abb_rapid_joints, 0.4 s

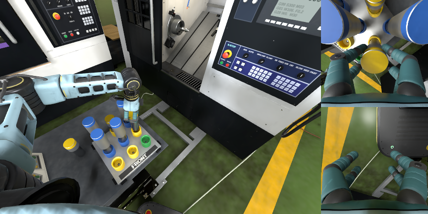R joints 8 15 -114 32 6 -15 17, 87 -234 509, 0 0 -100, 0 100 0, 63, tips 19 -40 131, 19 40 131, -19 40 131, -19 -40 131. L joints 82 56 -94 105 -101 88 65, 456 270 1001, -3 13 -99, 96 27 0, 26, tips 19 21 130, 19 -22 130, -19 -24 131, -19 24 131. Torso joints 811. Base. Head 17 49. Camera 128 24 1508, 63 19 -75, 30 -96 0
T_ROB_R: MoveAbsJ [8.4,15.5,-113.8,32.4,6.1,-15.0,16.9], vmax, fine, tool0;
T_ROB_R: g_MoveTo 63.2;
T_ROB_R: Set_thumb [18.6,-39.8,130.9];
T_ROB_R: Set_index [18.6,39.6,131.2];
T_ROB_R: Set_middle [-18.6,39.6,131.2];
T_ROB_R: Set_ring [-18.6,-39.6,131.2];
T_ROB_L: MoveAbsJ [82.2,56.3,-94.4,104.8,-100.5,87.5,65.1], vmax, fine, tool0;
T_ROB_L: g_MoveTo 26.3;
T_ROB_L: Set_thumb [19.3,20.9,129.8];
T_ROB_L: Set_index [18.6,-21.6,130.2];
T_ROB_L: Set_middle [-18.6,-24.4,131.1];
T_ROB_L: Set_ring [-18.6,24.5,130.8];
Set_torso [810.7];
Set_base [0.0,0.0,0.0];
Set_head [17.2,48.7];

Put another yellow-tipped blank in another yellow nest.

T_ROB_R: MoveAbsJ [8.3,15.4,-113.7,32.3,6.0,-15.0,17.0], vmax, fine, tool0;
T_ROB_R: Set_thumb [18.6,-39.2,131.2];
T_ROB_R: Set_index [18.6,39.6,131.4];
T_ROB_R: Set_middle [-18.6,39.6,131.4];
T_ROB_R: Set_ring [-18.6,-39.6,131.4];
T_ROB_L: MoveAbsJ [81.5,57.5,-94.3,105.3,-100.8,85.6,64.6], vmax, fine, tool0;
T_ROB_L: g_MoveTo 11.4;
T_ROB_L: Set_thumb [18.3,-1.2,120.4];
T_ROB_L: Set_index [19.6,13.5,111.2];
T_ROB_L: Set_middle [-17.6,15.6,108.1];
T_ROB_L: Set_ring [-17.6,-14.5,108.8];
Set_base [-0.1,-0.1,0.0];
